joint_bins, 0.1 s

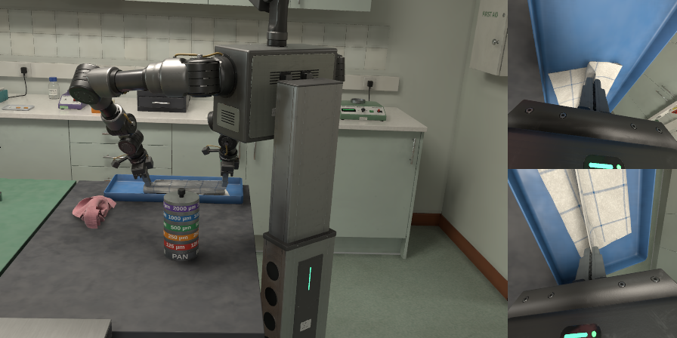R joints 82 -15 -128 111 -75 -29 161, 360 -33 60, 29 -11 -95, 81 -50 31, 2. L joints 84 38 -130 99 -18 -8 -162, 524 211 55, 23 -41 -88, 77 -48 42, 2. Torso joints 896. Base. Camera -1247 1080 743, 75 -59 -30, -60 -80 5

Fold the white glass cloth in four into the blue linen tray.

136 140 134 132 134 136 112 0 136 120 128 123 114 139 142 0 128 128 128 128
